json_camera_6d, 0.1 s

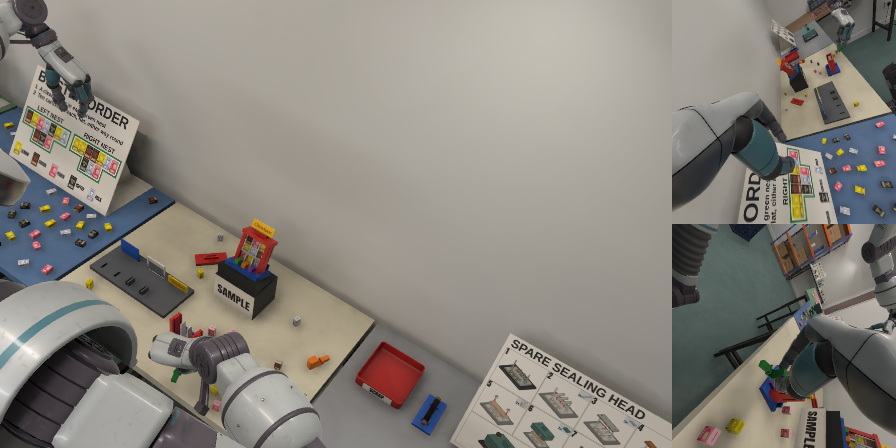R -347 303 1360, -8 34 94, -93 -37 5, 3, tips 22 40 153, 25 73 155, 9 55 78. L -693 -305 1607, -17 74 65, -94 -32 11, 16, tips 22 -32 153, 23 -84 154, 9 -54 93. Base. Camera 1274, 17 -74 -66
{"right": {"position": [-0.347, 0.303, 1.360], "rotation": [-0.362, 0.867, -0.342, -0.929, -0.366, 0.054], "gripper": 0.003, "thumb": [0.022, 0.040, 0.153], "index": [0.025, 0.073, 0.155], "middle": [0.009, 0.055, 0.078]}, "left": {"position": [-0.693, -0.305, 1.607], "rotation": [-0.286, 0.597, -0.750, -0.943, -0.315, 0.109], "gripper": 0.016, "thumb": [0.022, -0.032, 0.153], "index": [0.023, -0.084, 0.154], "middle": [0.009, -0.054, 0.093]}, "base": [0.000, 0.000, 0.000]}

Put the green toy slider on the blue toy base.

{"right": {"position": [-0.372, 0.275, 1.384], "rotation": [-0.529, 0.794, -0.300, -0.848, -0.490, 0.201], "gripper": 0.000, "thumb": [0.022, 0.052, 0.150], "index": [0.026, 0.062, 0.151], "middle": [0.009, 0.056, 0.078]}, "left": {"position": [-0.694, -0.305, 1.608], "rotation": [-0.286, 0.597, -0.750, -0.943, -0.315, 0.108], "gripper": 0.017, "thumb": [0.022, -0.032, 0.153], "index": [0.022, -0.084, 0.154], "middle": [0.009, -0.054, 0.093]}, "base": [0.000, 0.000, 0.000]}
